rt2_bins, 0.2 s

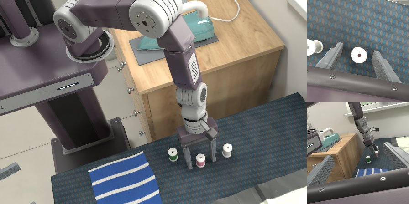R 437 -52 275, -28 96 -8, 96 29 4, 110. L 413 403 23, 31 -1 -95, -3 -100 0, 65. Camera 810 219 954, -58 10 -81, 31 95 -10

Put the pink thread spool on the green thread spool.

0 128 128 128 128 128 128 0 129 128 128 128 128 130 196
